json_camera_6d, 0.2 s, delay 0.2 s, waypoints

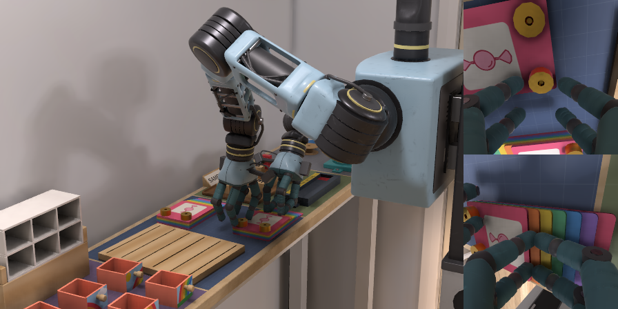R 102 127 1703, -27 94 -20, 42 30 86, 0, tips 19 -10 131, 19 1 126, -19 -2 126, -19 -15 130. L 8 132 1632, -6 94 33, -64 22 -74, 32, tips 18 24 131, 19 -24 131, -19 -24 131, -19 24 131. Base. Camera 1455, -1 -96 -29
{"right": {"position": [0.102, 0.127, 1.703], "rotation": [-0.867, -0.144, 0.477, 0.420, 0.303, 0.856], "gripper": 0.000, "thumb": [0.019, -0.010, 0.131], "index": [0.019, 0.001, 0.126], "middle": [-0.019, -0.002, 0.126], "ring": [-0.019, -0.015, 0.130]}, "left": {"position": [0.008, 0.132, 1.632], "rotation": [0.768, 0.259, -0.587, -0.638, 0.219, -0.738], "gripper": 0.032, "thumb": [0.018, 0.024, 0.131], "index": [0.019, -0.024, 0.131], "middle": [-0.019, -0.024, 0.131], "ring": [-0.019, 0.024, 0.131]}, "base": [0.000, 0.000, 0.000]}

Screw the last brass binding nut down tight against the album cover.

{"right": {"position": [0.102, 0.135, 1.706], "rotation": [-0.864, -0.143, 0.483, 0.429, 0.292, 0.855], "gripper": 0.000, "thumb": [0.019, -0.005, 0.129], "index": [0.019, 0.003, 0.128], "middle": [-0.019, 0.001, 0.127], "ring": [-0.019, -0.007, 0.128]}, "left": {"position": [0.007, 0.134, 1.633], "rotation": [0.818, 0.238, -0.524, -0.572, 0.233, -0.787], "gripper": 0.030, "thumb": [0.018, 0.022, 0.131], "index": [0.019, -0.022, 0.131], "middle": [-0.019, -0.022, 0.131], "ring": [-0.019, 0.022, 0.131]}, "base": [0.000, 0.000, 0.000]}
